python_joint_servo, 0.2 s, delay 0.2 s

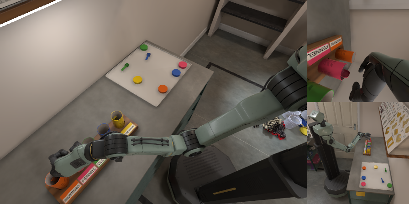R joints -86 36 90 -10 -61 -61, 198 774 171, 69 49 -53, -57 82 0, 22, tips 22 27 129, 22 85 130, 8 52 90, -13 49 80. Torso joints 534. Base. Camera -76 526 822, 52 -20 -83, -31 -95 4
arm.servo_j([-1.502, 0.626, 1.567, -0.167, -1.070, -1.057])
arm.gripper.move(0.022)
arm.move_thumb(0.022, 0.027, 0.129)
arm.move_index(0.022, 0.085, 0.130)
arm.move_middle(0.008, 0.052, 0.090)
arm.move_ring(-0.013, 0.049, 0.080)
torso.move(0.534)
base.move(0.000, 0.000, 0.000)

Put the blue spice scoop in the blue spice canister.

arm.servo_j([-1.395, 0.865, 1.368, 0.146, -1.431, -0.927])
arm.move_ring(-0.013, 0.049, 0.079)
